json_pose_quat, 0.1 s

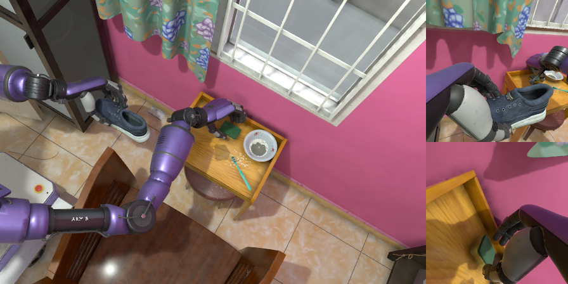R 969 -786 567, 9 -59 -80, 100 2 9, 73, tips 26 32 218, 37 131 219, 7 131 220, -22 133 213, -48 136 191. L 691 -346 712, -3 -66 -75, -100 4 0, 79, tips 27 -30 217, 37 -132 220, 7 -137 219, -22 -144 213, -48 -140 191. Camera 180 -933 2303, 36 9 -93, 50 -86 11
{"right": {"position": [0.969, -0.786, 0.567], "rotation": [0.255, 0.674, 0.667, -0.188], "gripper": 0.073, "thumb": [0.026, 0.032, 0.218], "index": [0.037, 0.131, 0.219], "middle": [0.007, 0.131, 0.220], "ring": [-0.022, 0.133, 0.213], "little": [-0.048, 0.136, 0.191]}, "left": {"position": [0.691, -0.346, 0.712], "rotation": [0.256, 0.649, -0.673, 0.244], "gripper": 0.079, "thumb": [0.027, -0.030, 0.217], "index": [0.037, -0.132, 0.220], "middle": [0.007, -0.137, 0.219], "ring": [-0.022, -0.144, 0.213], "little": [-0.048, -0.140, 0.191]}}

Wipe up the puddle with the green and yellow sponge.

{"right": {"position": [0.971, -0.787, 0.547], "rotation": [0.257, 0.678, 0.663, -0.186], "gripper": 0.065, "thumb": [0.026, 0.036, 0.218], "index": [0.037, 0.127, 0.219], "middle": [0.007, 0.127, 0.220], "ring": [-0.022, 0.128, 0.213], "little": [-0.048, 0.132, 0.191]}, "left": {"position": [0.690, -0.346, 0.713], "rotation": [0.257, 0.648, -0.673, 0.245], "gripper": 0.064, "thumb": [0.025, -0.058, 0.212], "index": [0.037, -0.119, 0.218], "middle": [0.007, -0.128, 0.218], "ring": [-0.021, -0.140, 0.212], "little": [-0.048, -0.137, 0.191]}}
